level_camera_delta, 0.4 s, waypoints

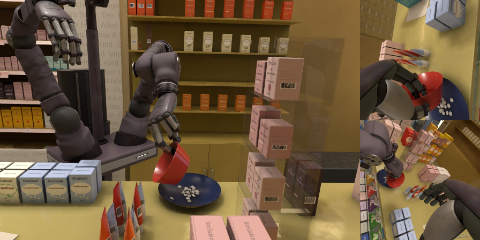R -318 24 715, 0 100 0, 73 0 -69, 114, tips 15 -24 137, 21 109 141, 4 109 141, -13 110 136, -28 111 118. L -6 256 644, 45 88 -16, 55 -13 83, 0, tips 15 -34 140, 23 -49 141, 6 -49 140, -9 -37 58, -23 -36 52. Camera 374, 1 26 97, 100 -2 0

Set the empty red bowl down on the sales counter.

R500500500500500500500 L452525491499509574500t502485495i499505498m499509495r500500500l500500500
